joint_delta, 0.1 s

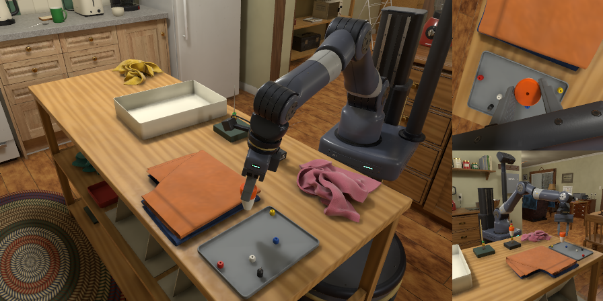R joints 0 56 39 -11 81 -114, 698 -38 127, 8 -19 -98, -90 -43 0, 38. Torso joints 439. Base. Camera 1227 318 621, -67 -53 -52, -62 78 0

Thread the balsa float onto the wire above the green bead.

R529431590497486531494 B500500500
